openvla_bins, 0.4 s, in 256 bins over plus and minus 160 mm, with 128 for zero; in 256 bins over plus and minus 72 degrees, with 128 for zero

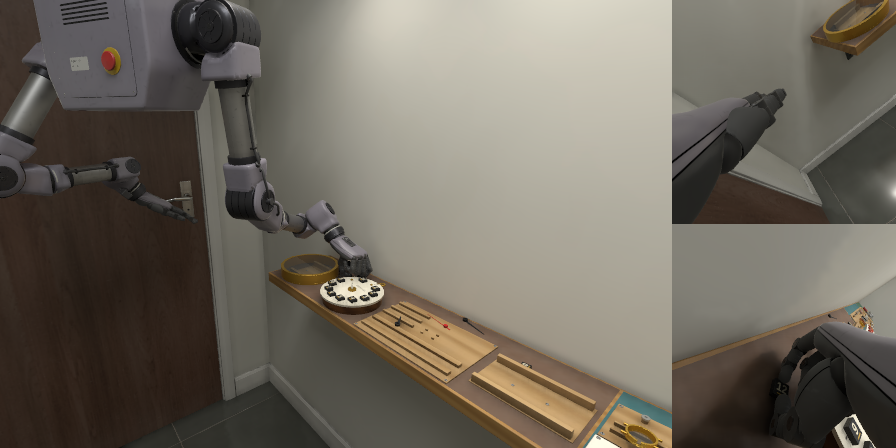R 57 169 1113, 0 99 13, 89 6 -46, 5, tips 15 31 108, 22 58 109, 5 44 69, -11 40 61, -27 38 56. L -565 26 1211, 0 96 28, -83 16 -53, 29, tips 56 -104 75, 30 -143 96, 5 -153 102, -20 -145 97, -44 -123 85. Base. Camera 466, 0 -96 -28

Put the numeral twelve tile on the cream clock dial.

127 119 124 128 128 128 0 128 128 128 128 128 128 128 128 126 128 128 126 128 129 126 128 128 128 128 128 128 77 128 128 128 128 128 128 128 128 128 128 128 128 128 128 128 128 128 128
